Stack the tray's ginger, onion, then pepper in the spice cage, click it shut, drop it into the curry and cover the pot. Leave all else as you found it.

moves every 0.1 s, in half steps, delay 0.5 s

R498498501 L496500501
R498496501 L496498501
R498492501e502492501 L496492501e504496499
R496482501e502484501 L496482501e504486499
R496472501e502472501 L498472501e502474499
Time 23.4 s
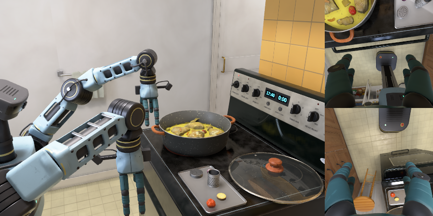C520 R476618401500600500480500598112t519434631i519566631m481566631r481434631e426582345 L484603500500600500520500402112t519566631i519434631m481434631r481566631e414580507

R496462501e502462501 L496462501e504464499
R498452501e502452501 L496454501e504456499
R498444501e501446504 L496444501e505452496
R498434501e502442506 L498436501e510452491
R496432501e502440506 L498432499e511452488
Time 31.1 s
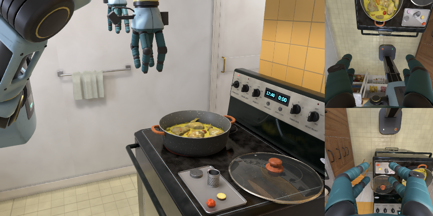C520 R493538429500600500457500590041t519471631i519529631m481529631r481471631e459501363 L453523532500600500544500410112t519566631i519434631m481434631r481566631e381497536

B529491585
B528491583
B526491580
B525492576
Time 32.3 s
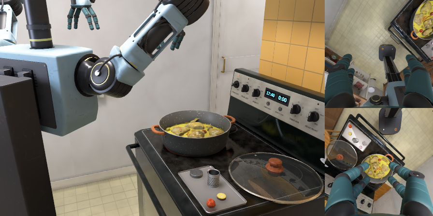C520 R501538514500600500411500546041t519471631i519529631m481529631r481471631e515501443 L407523572500600500589500455112t519566631i519434631m481434631r481566631e347497531

hold
hold
hold
hold
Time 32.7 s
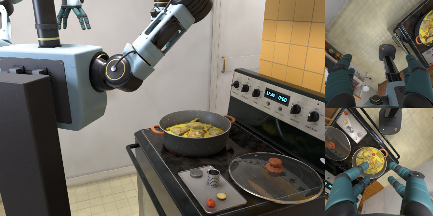C520 R497538528500600500406500535041t519471631i519529631m481529631r481471631e518501458 L397523575500600500594500465112t519566631i519434631m481434631r481566631e342497528

hold
hold
R502506499501498502500
R506520500500494506500
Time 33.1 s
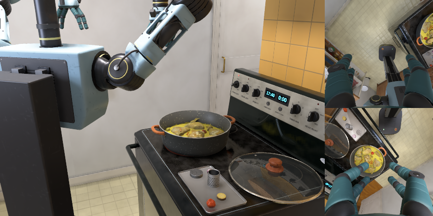C520 R497538530500600500406500534041t519471631i519529631m481529631r481471631e518501459 L396523575500600500594500466112t519566631i519434631m481434631r481566631e342497528

R513544502500488513500e531536506
R522572504502480520500e549560504
R533602505504474528500e564586498
R541630498508472533500e573610485
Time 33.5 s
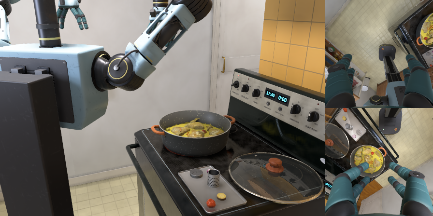C520 R497538530500600500406500534041t519471631i519529631m481529631r481471631e519501459 L396523576500600500594500466112t519566631i519434631m481434631r481566631e342497528

R547652489511472538500e574630468
R550668471516474539500e569646443
R553680451521478538500e554650414
R556684428525482530500e534646382
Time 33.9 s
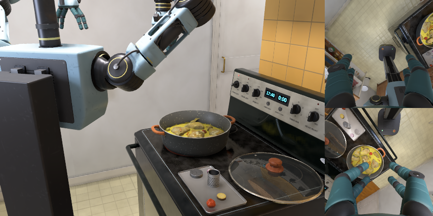C520 R499545531492600500404493527041t519471631i519529631m481529631r481471631e525509459 L395523575500600500594500466112t519566631i519434631m481434631r481566631e342497528

R561684403527488521500e509626358
R564674377526494509500e482602339
R568658353522498496500e456564327 Le503500503
R568636332516500483500e436524329
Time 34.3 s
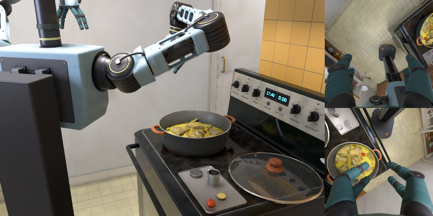C520 R506570530471596503405471510041t519471631i519529631m481529631r481471631e537532451 L396523576500600500594500466112t519566631i519434631m481434631r481566631e342497528

R570608317508498469500e418480340 Le501502504
R566578312501494460500e407446358
R559550316493488456500e407422387
R552526329485484456500e410410414
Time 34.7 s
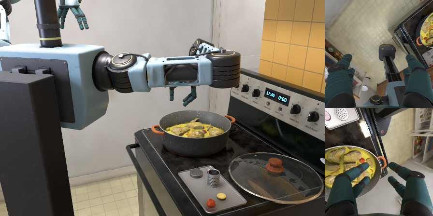C520 R516600514459590514409459499041t519471631i519529631m481529631r481471631e536550426 L396523575500600500594500466112t519566631i519434631m481434631r481566631e342496528

R544506350482482459500e421408444
R535494375482482466500e434418467
R525488405484484473500e449434482
R515488437487488483500e466452491
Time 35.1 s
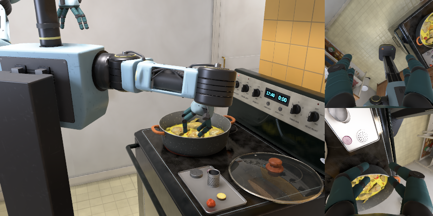C520 R528618486473594520404474495041t519471631i519529631m481529631r481471631e522545401 L396523575500600500594500466112t519566631i519434631m481434631r481566631e342497529

R506492465491494490500
R501496483
hold
hold
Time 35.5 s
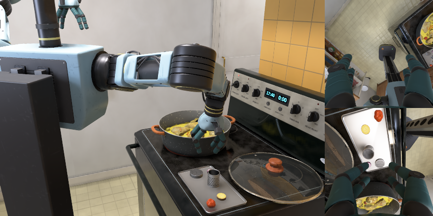C520 R536620462493599510401495487041t519471631i519529631m481529631r481471631e509531393 L396523575500600500594500466112t519566631i519434631m481434631r481566631e342497529

hold
hold
hold
hold
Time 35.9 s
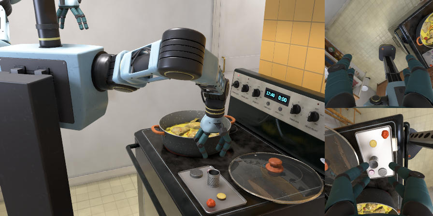C520 R538619456499600505401500483041t519471631i519529631m481529631r481471631e507528393 L396523575500600500594500466112t519566631i519434631m481434631r481566631e343497529

R496498501
hold
hold
hold
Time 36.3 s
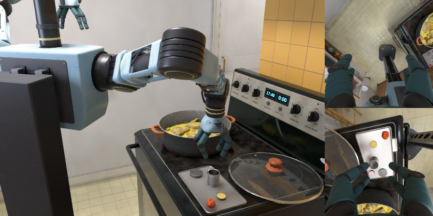C520 R538619456499600505401500483041t519471631i519529631m481529631r481471631e507528393 L396523575500600500594500466112t519566631i519434631m481434631r481566631e342497529

R502516493
R509534487
R515556481
R521568477
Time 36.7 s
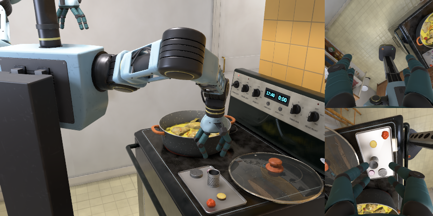C520 R537619456499600505401500483041t519471631i519529631m481529631r481471631e507528393 L396523575500600500594500466112t519566631i519434631m481434631r481566631e343497529

R522574477
R522572477
R517562479
R513548482e520518511
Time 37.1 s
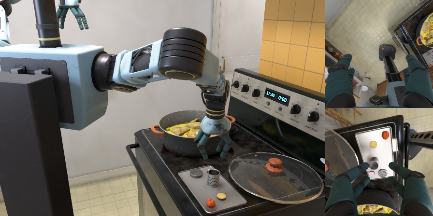C520 R539623455499600505401499483041t519471631i519529631m481529631r481471631e509529394 L396523575500600500594500466112t519566631i519434631m481434631r481566631e342497529

R507530488e509514502
Re504510501
hold
hold
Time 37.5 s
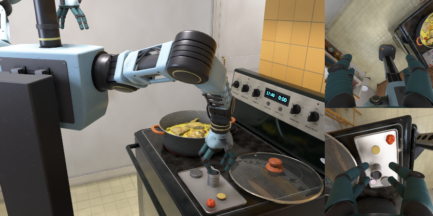C520 R543635451498600505401499483041t519471631i519529631m481529631r481471631e514531397 L396523575500600500594500466112t519566631i519434631m481434631r481566631e342497529

hold
R498522501
R498548501
R498570501
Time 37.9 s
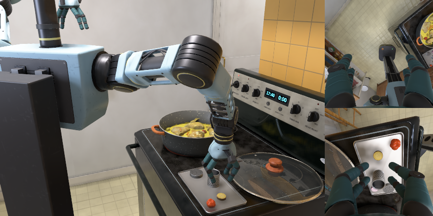C520 R544639450499600505401499483041t519471631i519529631m481529631r481471631e516533398 L396523575500600500594500466112t519566631i519434631m481434631r481566631e342497529

R498578499
R498570499
R497554497
R497532497
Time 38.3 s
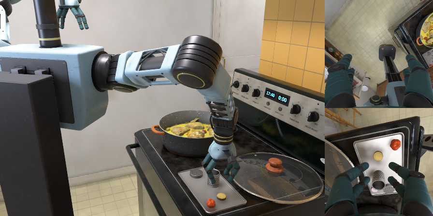C520 R544641450499600505401500483041t519471631i519529631m481529631r481471631e517534399 L396523575500600500594500466112t519566631i519434631m481434631r481566631e342497529

hold
R495510497
hold
Ri500502501
